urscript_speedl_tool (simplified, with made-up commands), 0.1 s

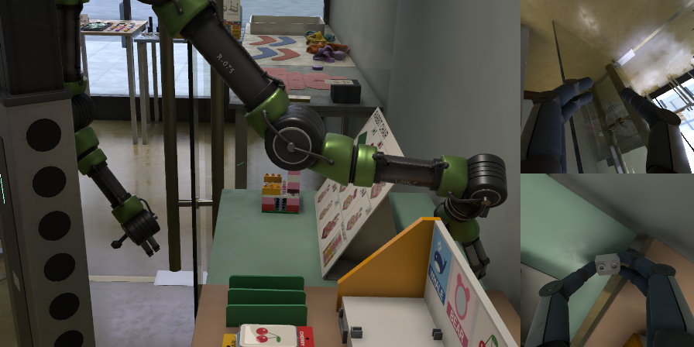R 414 626 1038, 22 98 1, 56 -11 -82, 25, tips 0 -20 144, 12 22 147, -12 22 146. L -324 858 1570, 8 78 62, -67 -42 61, 41, tips 0 29 145, 12 -28 147, -12 -28 147. Base. Camera 1436, 1 37 93, 100 -2 0

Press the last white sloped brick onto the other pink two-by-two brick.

right: speedl(in_tool([-0.007, 0.065, -0.031, -0.24, 0.34, -1.17]), a=5)
right: rq_move(235)
right: set_thumb([0.000, 0.000, 0.000])
right: set_index([0.000, 0.000, 0.000])
right: set_middle([0.000, 0.000, 0.000])
left: speedl(in_tool([0.000, 0.000, 0.000, 0.00, 0.00, 0.00]), a=5)
left: rq_move(172)
left: set_thumb([0.000, 0.000, 0.000])
left: set_index([0.000, 0.000, 0.000])
left: set_middle([0.000, 0.000, 0.000])
set_base([0.000, 0.000, 0.00])
